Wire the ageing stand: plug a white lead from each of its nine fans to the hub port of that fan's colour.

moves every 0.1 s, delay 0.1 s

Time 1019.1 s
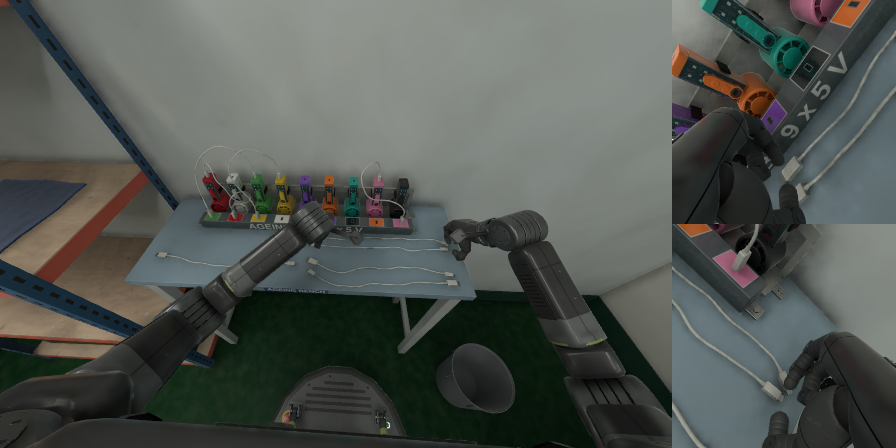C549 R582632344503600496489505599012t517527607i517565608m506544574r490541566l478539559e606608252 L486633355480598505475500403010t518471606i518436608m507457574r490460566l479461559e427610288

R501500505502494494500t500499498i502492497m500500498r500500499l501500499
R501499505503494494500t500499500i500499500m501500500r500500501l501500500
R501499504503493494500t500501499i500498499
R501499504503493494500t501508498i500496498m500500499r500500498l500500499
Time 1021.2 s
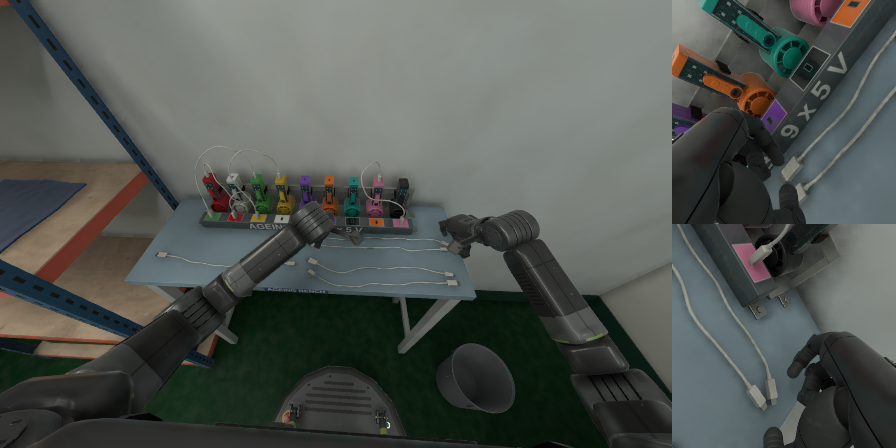C549 R584632349519598505473501596037t515512615i515585618m507543575r490540566l479539560e608606253 L486633355480598505475500403010t518471606i518436608m507457574r490460566l479461559e427610288

R497497495498506505500t501495504
R497498495498506506500t501499501
R497498494498506506500t501499500
R497498494498507506500t499499500
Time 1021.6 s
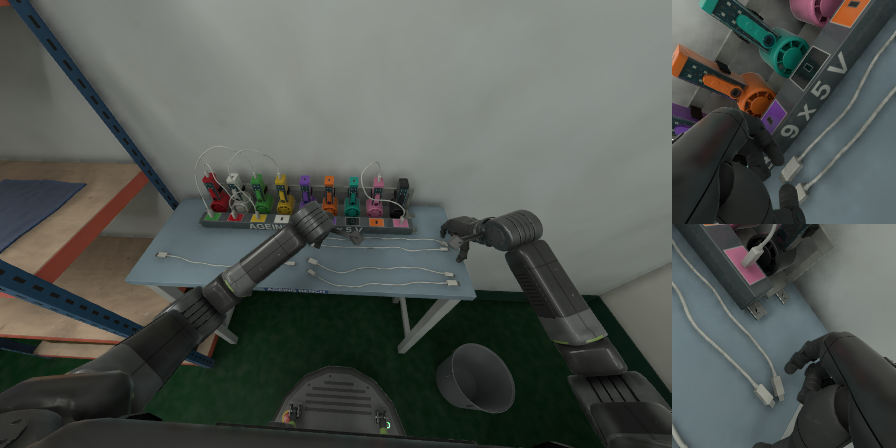C549 R583632346511599500481502598050t516502624i515592625m507543575r490540566l479539560e607607253 L486633355480598505475500403010t518471606i518436608m507457574r490460566l479461559e427610288

R497498494497507506500
R496499494497506506500
R497498495498506506500
R497498495498506506500
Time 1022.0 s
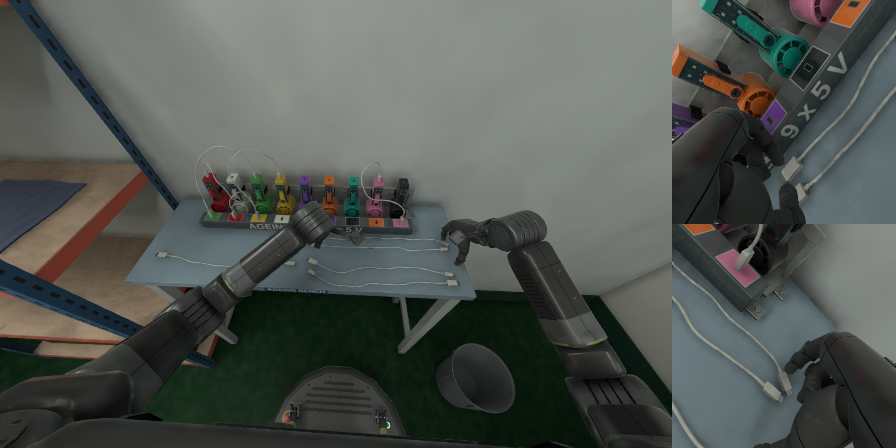C549 R582632344502600496489505599051t515501624i515592625m507543575r490540566l479539560e606608252 L486633355480598505475500403010t518471606i518436608m507457574r490460566l479461559e427610288

R497498494498506506500
R497498494497506505500
R497498494497506505500
R497498495498506506500
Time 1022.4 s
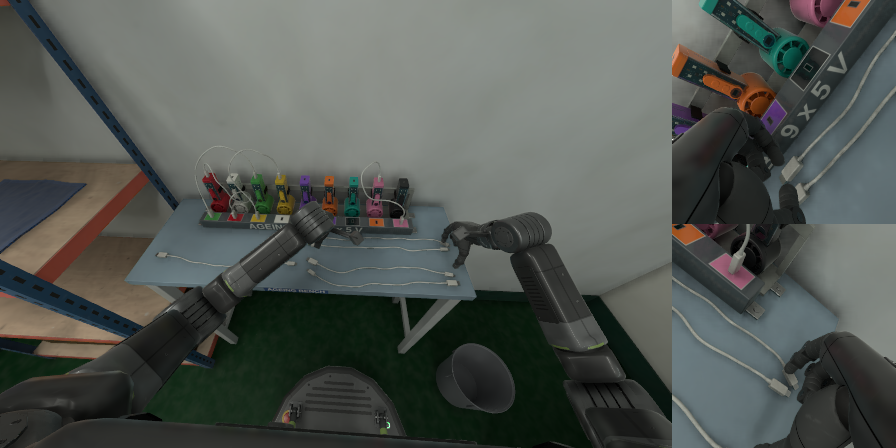C549 R581632342494600493497507600051t515501624i515592625m507543575r490540566l479539560e605609251 L486633355480598505475500403010t518471606i518436608m507457574r490460566l479461559e427610288

R497499495498506506500
hold
R498498498499502501500
R499498499
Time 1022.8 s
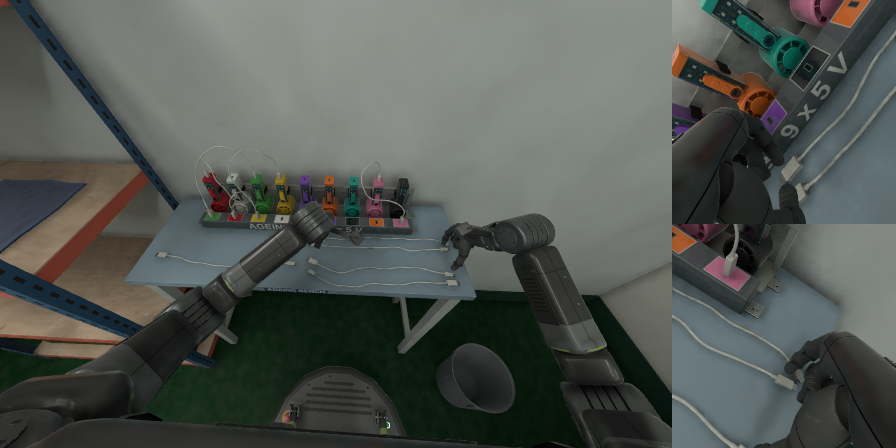C549 R579632340486599491504510599051t515501624i515592625m507543575r490540566l479539560e604610250 L486633355480598505475500403010t518471606i518436608m507457574r490460566l479461559e427610288

hold
hold
R500504502
R500510505
R499512504
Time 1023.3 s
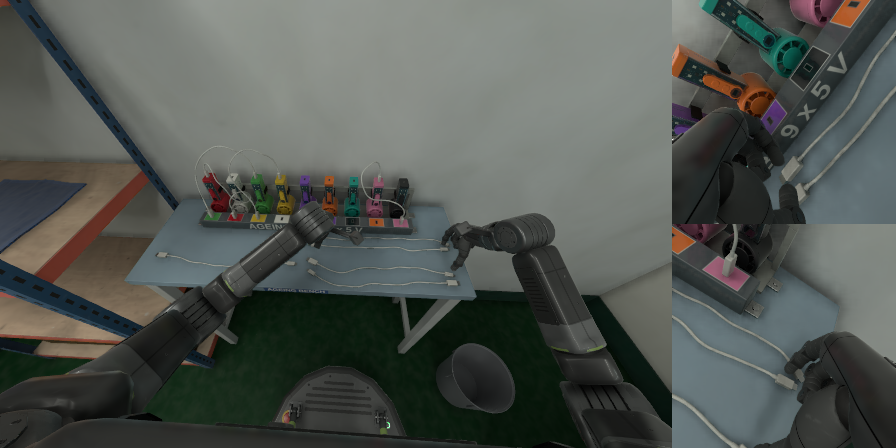C549 R580632340486599490505510599051t515501624i515592625m507543575r490540566l479539560e604610250 L486633355480598505475500403010t518471606i518436608m507457574r490460566l479461559e427610288

R499510501
R499505496
R499501493
R498500488
